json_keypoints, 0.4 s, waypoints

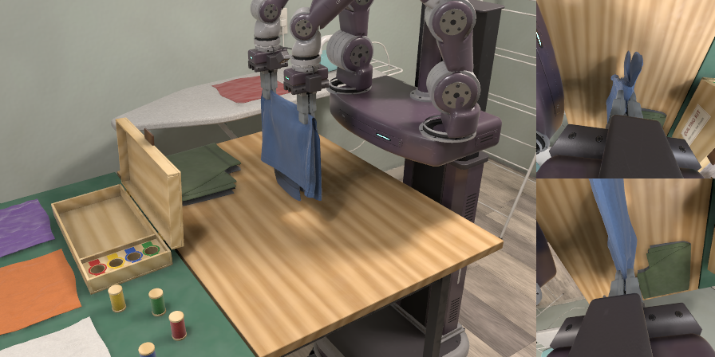R 309 -218 1101, 0 1 -100, 100 -8 0, 7. L 322 -15 1103, -1 0 -100, 100 -8 -1, 8. Base. Camera 1006 1015 1615, -42 -77 -48, -86 50 -4
{"right": {"points": [308.1, -218.7, 1221.5, 294.9, -216.6, 1101.4, 322.1, -218.7, 1101.5]}, "left": {"points": [323.2, -15.9, 1223.1, 336.1, -16.5, 1103.0, 308.2, -14.2, 1103.2]}, "base": [0.0, 0.0, 0.000]}

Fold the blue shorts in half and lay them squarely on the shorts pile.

{"right": {"points": [309.9, -229.1, 1223.9, 297.8, -229.2, 1103.8, 324.0, -229.4, 1104.0]}, "left": {"points": [309.5, -25.8, 1224.7, 321.0, -25.0, 1104.6, 295.1, -24.9, 1104.9]}}
